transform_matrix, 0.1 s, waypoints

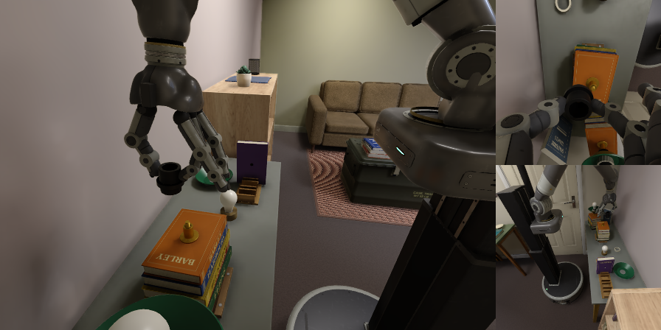R 584 179 303, 7 9 -99, -100 -1 -7, 32, tips 0 -28 175, 30 95 176, 0 27 177, -30 108 170. Base. Camera 385 532 510, 13 -88 -46, -99 -16 2
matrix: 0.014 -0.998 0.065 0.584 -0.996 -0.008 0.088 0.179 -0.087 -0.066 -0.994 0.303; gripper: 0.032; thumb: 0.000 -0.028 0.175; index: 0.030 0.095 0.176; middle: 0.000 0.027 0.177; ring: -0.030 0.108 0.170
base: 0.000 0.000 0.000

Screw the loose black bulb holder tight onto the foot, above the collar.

matrix: 0.245 -0.969 -0.018 0.552 -0.967 -0.246 0.065 0.198 -0.068 0.002 -0.998 0.265; gripper: 0.017; thumb: 0.000 -0.008 0.168; index: 0.030 0.096 0.176; middle: 0.000 -0.004 0.165
